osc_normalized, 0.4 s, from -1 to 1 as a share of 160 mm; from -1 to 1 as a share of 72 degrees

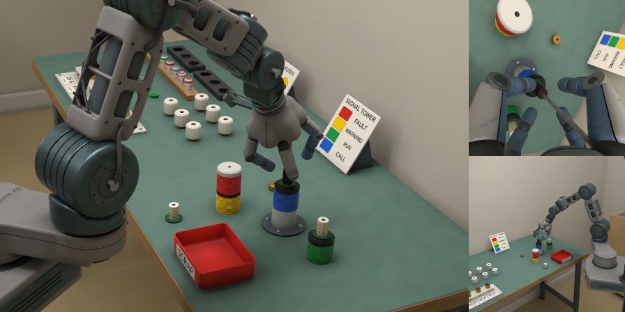R 555 -281 154, 48 -7 -87, 51 -79 35, 53, tips 0 -36 157, 36 0 157, 0 35 157, -36 0 157. Base. Camera -675 -787 852, 79 40 -47, 47 -88 5

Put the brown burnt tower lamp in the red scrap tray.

[0.006, -0.001, -0.168, 0.000, 0.004, 0.001, 0.48, 0.000, 0.005, 0.000, -0.008, 0.000, 0.000, 0.000, -0.015, 0.000, 0.009, 0.000, 0.000, 0.000, 0.000, 0.000]
